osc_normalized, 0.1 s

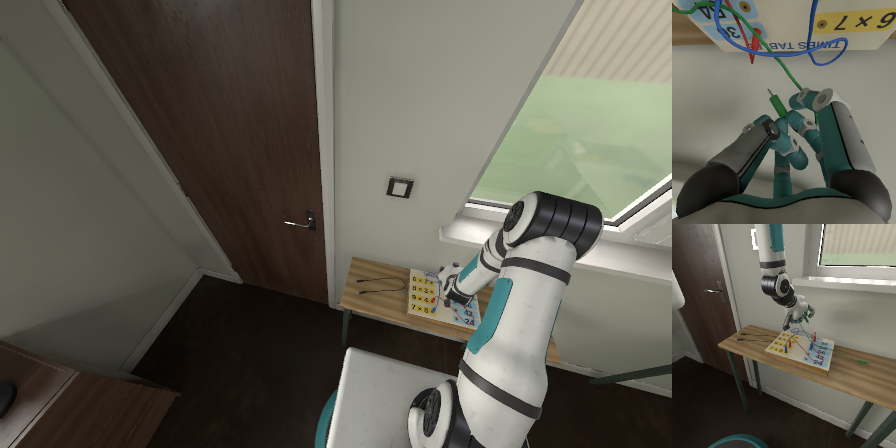R 614 -143 175, 72 -20 -66, 64 54 54, 16, tips 0 28 100, 23 -8 146, 8 5 144, -8 5 144, -24 -7 146. Base. Camera 19 206 1016, 65 17 -74, 25 -97 0

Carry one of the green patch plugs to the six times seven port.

[-0.002, 0.042, -0.013, 0.077, -0.035, -0.071, 0.99, 0.000, 0.000, 0.000, 0.000, 0.000, 0.000, 0.000, 0.000, 0.000, 0.000, 0.000, 0.000, 0.000, 0.000, 0.000, 0.000, 0.000, 0.000]
